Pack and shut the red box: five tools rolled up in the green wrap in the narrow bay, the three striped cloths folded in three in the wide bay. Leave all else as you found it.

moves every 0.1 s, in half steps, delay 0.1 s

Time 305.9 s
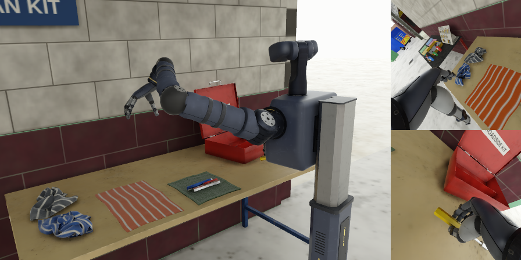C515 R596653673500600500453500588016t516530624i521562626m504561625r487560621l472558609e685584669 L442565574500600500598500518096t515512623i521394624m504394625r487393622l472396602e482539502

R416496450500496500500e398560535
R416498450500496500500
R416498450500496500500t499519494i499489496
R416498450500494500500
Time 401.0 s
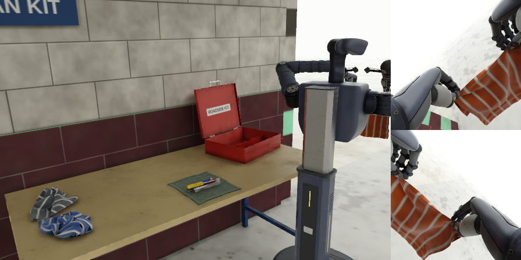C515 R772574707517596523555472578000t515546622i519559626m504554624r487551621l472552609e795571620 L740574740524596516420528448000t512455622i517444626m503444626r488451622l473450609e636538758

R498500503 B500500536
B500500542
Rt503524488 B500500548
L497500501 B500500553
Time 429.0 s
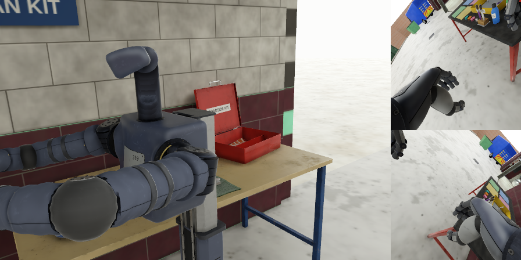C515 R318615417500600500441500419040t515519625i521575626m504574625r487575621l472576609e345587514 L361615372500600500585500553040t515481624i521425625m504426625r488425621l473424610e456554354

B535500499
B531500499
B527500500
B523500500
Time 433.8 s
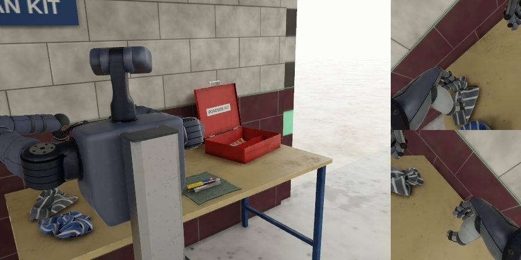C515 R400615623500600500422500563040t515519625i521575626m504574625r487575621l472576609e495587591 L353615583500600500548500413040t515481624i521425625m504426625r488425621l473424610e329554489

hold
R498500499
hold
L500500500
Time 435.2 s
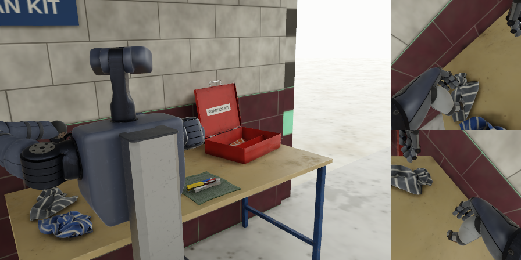C515 R397622610500600500420500560040t515519625i521575626m504574625r487575621l472576609e495592590 L350622577500600500549500413040t515481624i521425625m504426625r488425621l473424610e325558484

R476534435500494500500 L478532466500496500500
R476534435500492500500 L478534466e488510474
R476534435500492500500 L480534467500496500500
R477534437500494500500 L480532467500496500500
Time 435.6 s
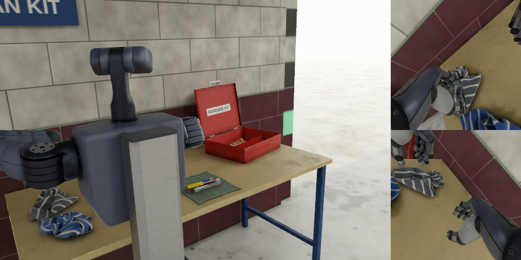C515 R391629596500600500417500556040t515519625i521575626m504574625r487575621l472576609e491597588 L345629570500600500552500414040t515481624i521425625m504426625r488425621l473424610e322561478

R475534436498494499500e472518493 L481534465
R475534436500494500500 L478536466500496500500
R475532436500494500500 L478534466500496500500
R476534435500492500500 L478532466
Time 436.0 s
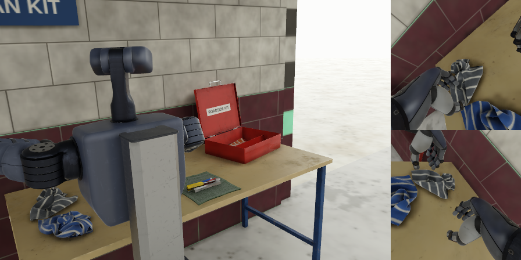C515 R386637583500600500415500552040t515519625i521575626m504574625r487575621l472576609e485602587 L341637562500600500554500416040t515481624i521425625m504426625r488425621l473424610e319565472

R475534436500492500500 L480534467500496500500
R477534437500494500500 L480534467
R477532437500494500500 L480534467500496500500e493512473
R478530443500494500500 L481530470e494510475
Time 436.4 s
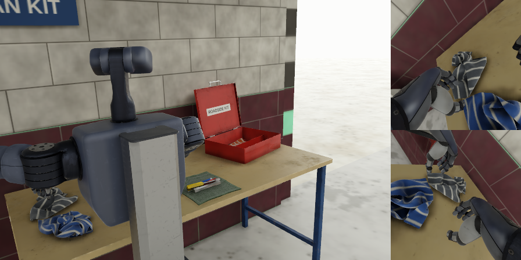C515 R380644569500600500412500548040t515519625i521575626m504574625r487575621l472576609e478608583 L336644555500600500556500417040t515481624i521425625m504426625r488425621l473424610e317569465

R482526452500494500500 L485526475498498499500e495506481
R487520462 L489520479498498499500
R492514474 L491512488
R495506488 L497508493
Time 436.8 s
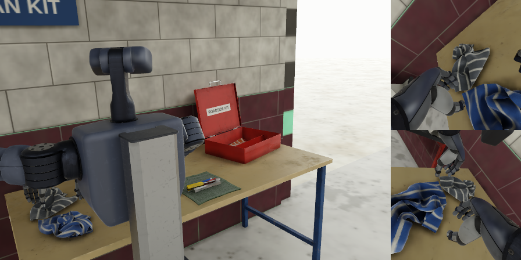C515 R376650558500600500410500544040t515519625i521575626m504574625r487575621l472576609e472612579 L332650550500600500558500418040t515481624i521425625m504426625r488425621l473424610e316570460

hold
R500500500500498500500
hold
hold
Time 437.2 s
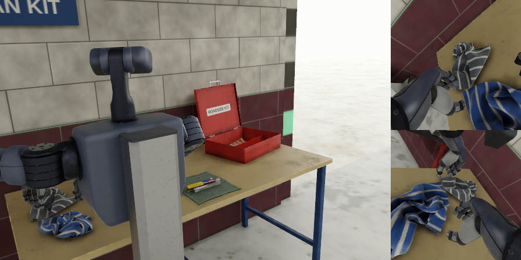C515 R376651556500600500410500544040t515519625i521575626m504574625r487575621l472576609e471613579 L332651549500600500558500418040t515481624i521425625m504426625r488425621l473424610e316571460

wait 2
R500508496t500502500i500498500m500498500r500498500l500498500 L501508498t500498500r500503500l500502500
R501516491 L501518498t500491499i500503500m500502500
R501526487 L502526497502500501500t500498500i500501500m500500501r500502500
R499530486e500510493 L503532495t500492499i500504500m500502500
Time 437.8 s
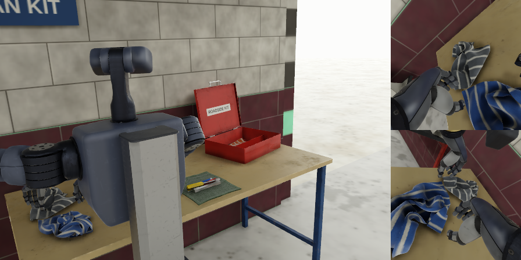C515 R376653555500600500410500543037t515521625i521573626m504573625r487573621l472575609e471613578 L332653549500600500558500418037t515478624i521426625m504426625r488427621l473425610e316572460

R500532484 L503534495t500503500i500501500
R501532487 L502534497
R501536491 L501534498
R499534497 L500532500
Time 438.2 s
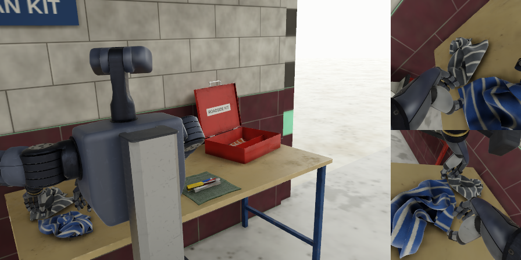C515 R376660552500600500410500543036t515521625i521573626m504572625r487573621l472575609e471616576 L332660548500600501558501418034t515477624i521429625m504428625r488428621l473425610e317576460

R500530500 L500530500
R502528501 L500526500
R500522500 L501520498
R500514500 L500512500e501504505
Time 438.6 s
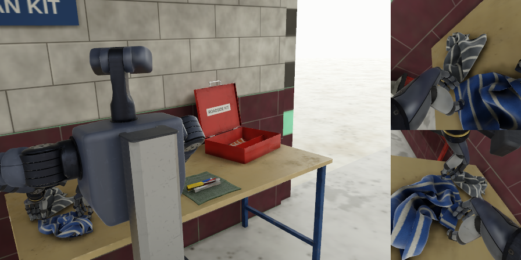C515 R376666552500600500410500543036t515521625i521573626m504572625r487573621l472575609e472619574 L332667548500600501558501418035t515478624i521428625m504428625r488428621l473425610e317580462

R501506498 L500506500e501500505
Le501500503
hold
hold
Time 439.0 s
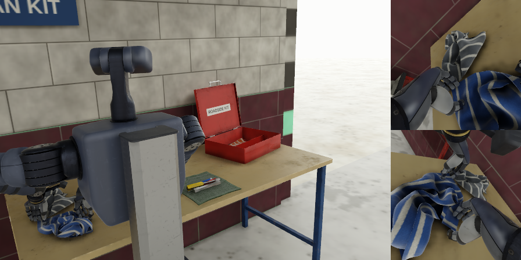C515 R376668552500600500410500543036t515521625i521573626m504572625r487573621l472575609e472620573 L332668548500600501558501418035t515478624i521428625m504428625r488428621l473425610e317581462

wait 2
R500502500i500499500 L500502500
R500506500 L500506500
R500506500 L500510500
R500506500 L500510500r500502500l500502500
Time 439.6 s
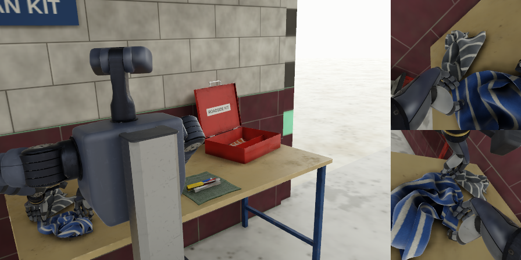C515 R376669552500600500410500543036t515521625i521572626m504572625r487573621l472575609e472620573 L332669548500600501558501418035t515478624i521428625m504428625r488428621l473425610e317581462

R502508501i500500499 L501512498t500495500i500502500m500501500r500505500l500505500
R502510501 Lt501492499i500503500
Lt501492499i500503500m500502500
R500510500 Lr500502500l500502500
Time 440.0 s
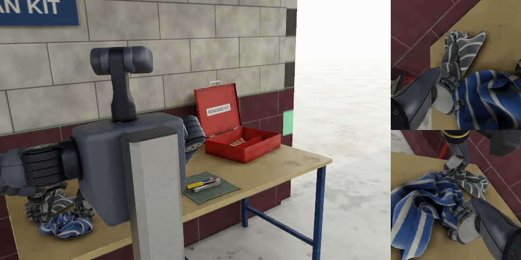C515 R376669552499600501410499543036t515521625i521572625m504572625r487573621l472575609e473621573 L332669548500600501558501418031t515476624i521430625m504429625r488432621l473430610e318582463

Rt500503499i500501500r500495500l500495500 L499512497t500495499i500504499m500503500r500503500l500503500
R502512501t501509499i500498500m500498500 L499514497i500503500
Rt501516496i500494499m500496499 Lt500499500
R502510501t501519495i500491499m500495499r500498500 Lt500502501i500500501r500502500l500502500
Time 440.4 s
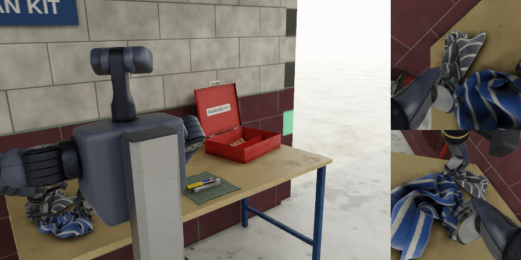C515 R375669552499600501410499543033t515524624i521572625m504571625r487569621l472571609e473621573 L332670548499600502558502418020t515468622i521434624m504432624r488435621l473433610e318582463

R502510501t502519494i500489498m500494499r500498500l500498500 Lt500499500i500501500m500501500
R502510501t501512496m500495499r500497500l500497500 Lt500499500
R502512501t501508498i500492499m500495500r500496500l501496500 Lt501494499i500504499m500502500r500501500l500501500
Rt500502500i500496499r500496500l501496500 Lt501490497i500506499m500503500
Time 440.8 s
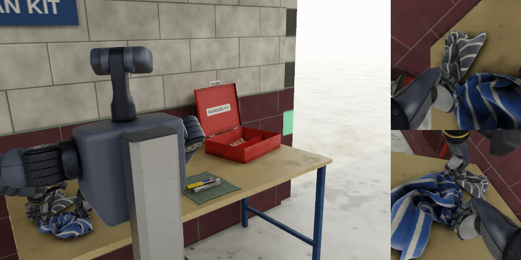C515 R375670552499600501410499543002t517545618i521562623m504564623r487566621l472568609e473621573 L332670548499600502558502418019t515468623i521435624m504434624r488437621l472434610e318582463

Rt500499501i500497500r500496500l500496500 Lt501490497m500503500r500501500l500501500
Rt499496503i500499501m500500501r500497500l500497500 Lt500495499r500502500l500502500
Rt499495503r500497500l500498500 L502512497t500496499i500503500m500502500r500502500l500503500
Rt499496502i500500501l500498500 Lt500498500r500502500
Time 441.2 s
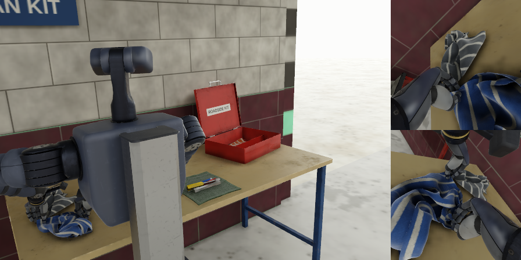C515 R375669552499600501410499543002t516544620i521560623m504561624r487561621l472563609e473621573 L332670548499600502558502418004t516458620i521441623m504438623r488438621l472436610e318582463

Rt500501500i500498500m500499500r500497500l500497500 L502514497t501491497i500505499m500503500r500502500
Rt500500501i500499500 Li500505499m500503500r500502500l500502500
Rt501505499i500496500m500498500 Lt502486494i499509497m500505499r500502500
Rt501507497i500495499m500497499r500499500l500499500 L500512496r500502500l500502500
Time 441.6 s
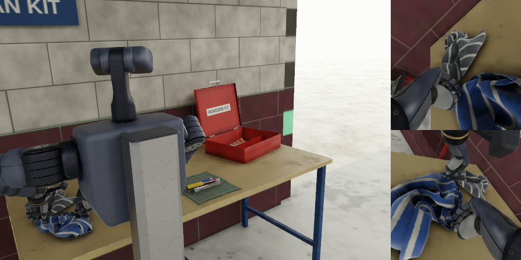C515 R375669552499600501410499543003t516542622i521560624m504560624r487558621l472560609e473621573 L332670548499600502558502418001t516457620i521442623m504440623r488441621l472439610e318582463

Rt502515493i499491497m500495498r500499500l500499500 Lt502483493i499511497m500505499
Rt502514494i499491497m500495499r500498500l500498500 L499514497t502483492i500512496r500502500l500502500
Rt502518491i499489496m500494498r500499500 Lt502482492i500513496m500505499
Rt503519491i500488496m500494498r500499500 L499514497t502481491m500505498r500502500l500502500
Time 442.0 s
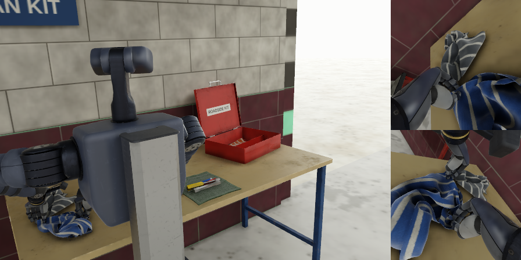C515 R375669552499600501410499543000t516544621i521559624m504558624r487556621l472558609e473621573 L332670548499600502558502418000t516457621i521442624m504442623r488443621l472441610e318582463

Rt503519490i500487495m500494497r500499500 Li499514495m501505498
Rt503519491l500499500 L499514497t502480491m501506498r500502500l500502500
Ri499486495m501496499r500499500
L499512497
Rr500499500l500499500 Li499515495m500506498
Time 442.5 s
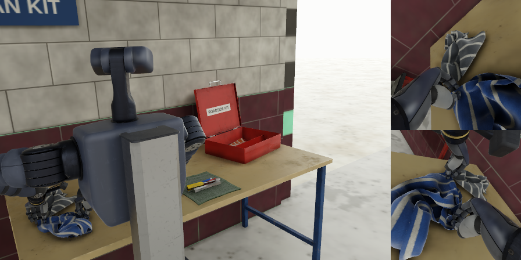C515 R376669552499600501410499543000t516546621i522559624m504555623r487555621l472557609e473621573 L332670548499600502558502418000t516457621i521442624m505443624r488446621l472444610e318582462

Rt503519490i499485495m500495498r500499500
Lt503479490r500501500
Li500516494m500507497l500501500
Rt503520490i498485494r500499500l500499500
R502508501 L498506496r500501500
R502494501498500496500 L499494497t503478489
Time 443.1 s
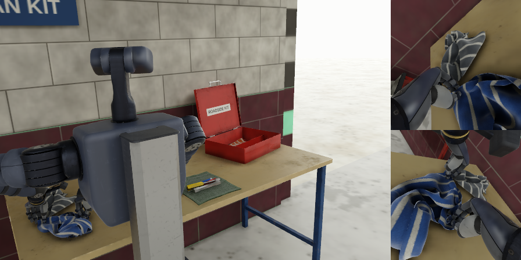C515 R375669552499600501410499543000t516546621i521559625m504554623r487553621l472555609e473621573 L332669548499600502558502418000t516457622i521442625m504444624r488447621l472445610e318582462

R501474505t503520490 L499476497l501501500
R501454505499502497500i499484494m500495498 L502456497497500501500
R502446504 L503444495i499517493
R503444507498498499500 L502442492498500499500e495464488
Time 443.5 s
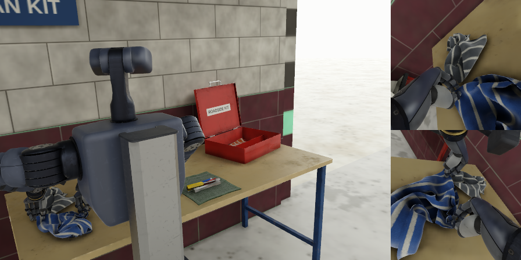C515 R376663553501600500410501544000t516547621i521559625m504554623r487553621l472555609e472619575 L333663547499600500558500418000t516457622i521442625m504444624r488447621l473446610e317579461

R503448511r500499500l500499500 L502446492498502499500
R501448517500496500500t503520490i499483494m501495498 L503448490498506499500
R503450518500494500500 L504448489498508499500
R503448518500494500500e501466522 L505448487500508500500
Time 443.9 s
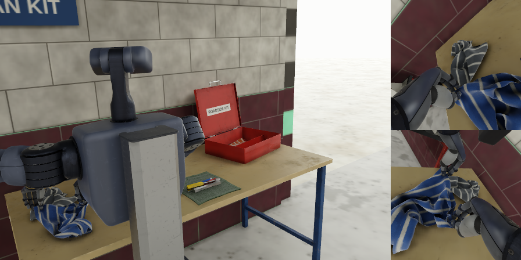C515 R376651556501600499409501542000t516547621i521559625m504554624r487552621l472554609e472614578 L333651545500600499556499417000t516457622i521442625m504444624r488448621l473446610e316572457

R504450516500494500500t503521489m500494498r500499500l500499500 L506448485500508500500
R505450519500494500500i498483493 L505448487500510500500
R502448520500496500500 L504448489500510500500e499468474
R503448518500496500500i499482493m501494497 L504448486500508500500
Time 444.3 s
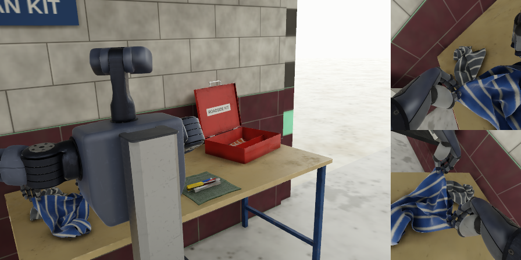C515 R377640560501600499407501538000t515547621i521559626m504553624r487551621l472553609e473607582 L334639542500600499550500413000t516457622i521442625m504444624r488448621l473446610e315567451

R504450516500496500500 L505448487500506500500
R503450514500496500500 L504448489500504500500
R500446512501496503500 L505446491502504501500
R499446509502498504500r500499500 L504446493503502502500
